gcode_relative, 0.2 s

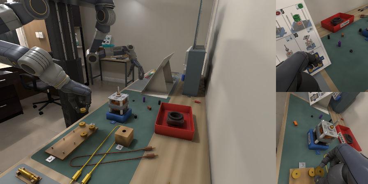R 378 -226 913, 0 0 -100, 34 94 0, 9, tips 15 30 124, 15 63 125, 7 44 65, -9 41 58, -21 40 52. L 242 305 903, 1 -42 -91, -100 -2 -1, 95, tips 15 8 124, 21 -101 126, 4 -102 125, -13 -102 121, -28 -100 105. Base. Camera 855 -502 1202, -53 75 -39, 81 59 2

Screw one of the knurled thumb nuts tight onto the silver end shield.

T1 G91 G1 X16.2 Y31.4 Z20.8 A0.0 B0.0 C8.3 S0.0
T1 M100 (middle) 0.0 0.0 -1.4
T1 M100 (ring) -0.9 0.2 -1.2
T2 G91 G1 X0.4 Y0.1 Z-0.1 A0.0 B0.0 C0.0 S95.1
